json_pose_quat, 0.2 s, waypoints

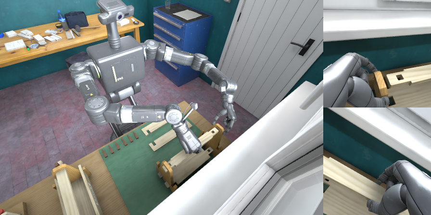R 649 38 205, 0 17 -99, 100 1 0, 19, tips 15 23 124, 15 70 125, 6 45 63, -10 43 56, -22 42 51. L 647 233 203, 2 -66 -75, -100 -2 -1, 34, tips 15 -14 124, 16 -83 125, 6 -45 63, -10 -43 56, -22 -42 51. Base. Camera 831 -284 880, -52 39 -75, 59 81 1
{"right": {"position": [0.649, 0.038, 0.205], "rotation": [0.062, -0.699, -0.709, -0.060], "gripper": 0.019, "thumb": [0.015, 0.023, 0.124], "index": [0.015, 0.070, 0.125], "middle": [0.006, 0.045, 0.063], "ring": [-0.010, 0.043, 0.056], "little": [-0.022, 0.042, 0.051]}, "left": {"position": [0.647, 0.233, 0.203], "rotation": [0.245, 0.668, -0.656, 0.253], "gripper": 0.034, "thumb": [0.015, -0.014, 0.124], "index": [0.016, -0.083, 0.125], "middle": [0.006, -0.045, 0.063], "ring": [-0.010, -0.043, 0.056], "little": [-0.022, -0.042, 0.051]}, "base": [0.000, 0.000, 0.000]}

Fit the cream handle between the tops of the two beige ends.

{"right": {"position": [0.649, 0.038, 0.202], "rotation": [0.056, -0.700, -0.710, -0.052], "gripper": 0.005, "thumb": [0.017, 0.043, 0.119], "index": [0.018, 0.051, 0.120], "little": [-0.021, 0.041, 0.052]}, "left": {"position": [0.647, 0.233, 0.201], "rotation": [0.244, 0.668, -0.656, 0.253], "gripper": 0.019, "thumb": [0.015, -0.036, 0.120], "index": [0.017, -0.061, 0.122], "little": [-0.022, -0.042, 0.050]}}
